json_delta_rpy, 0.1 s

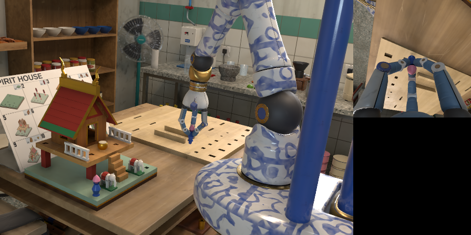R 408 -205 107, 4 3 -100, 100 -8 4, 10, tips 0 -13 146, 10 6 146, -12 6 146. Base. Camera -202 898 555, 50 -81 -30, -84 -54 8

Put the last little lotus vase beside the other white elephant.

{"arm": {"position": {"x": 4.5, "y": 24.8, "z": -0.7}, "grip": 0.00}}
